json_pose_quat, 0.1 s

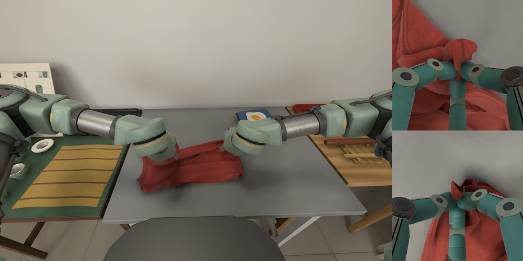R 537 -145 34, 64 0 -77, -77 0 -64, 2, tips 0 -10 144, 8 3 143, -7 4 143. L 488 92 52, 55 0 -84, 84 -4 55, 2, tips 0 10 143, 8 -4 143, -7 -4 143. Base. Camera 110 -3 487, 74 -2 -67, -3 -100 0
{"right": {"position": [0.537, -0.145, 0.034], "rotation": [0.239, -0.666, 0.664, -0.241], "gripper": 0.002, "thumb": [0.000, -0.010, 0.144], "index": [0.008, 0.003, 0.143], "middle": [-0.007, 0.004, 0.143]}, "left": {"position": [0.488, 0.092, 0.052], "rotation": [0.197, 0.689, 0.666, 0.207], "gripper": 0.002, "thumb": [0.000, 0.010, 0.143], "index": [0.008, -0.004, 0.143], "middle": [-0.007, -0.004, 0.143]}, "base": [0.000, 0.000, 0.000]}

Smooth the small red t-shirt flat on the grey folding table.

{"right": {"position": [0.538, -0.145, 0.032], "gripper": 0.019, "thumb": [0.000, 0.011, 0.130], "index": [-0.018, -0.010, 0.122], "middle": [0.019, -0.011, 0.122]}, "left": {"position": [0.493, 0.094, 0.047], "gripper": 0.019, "thumb": [0.000, -0.010, 0.130], "index": [-0.018, 0.011, 0.121], "middle": [0.018, 0.011, 0.121]}}
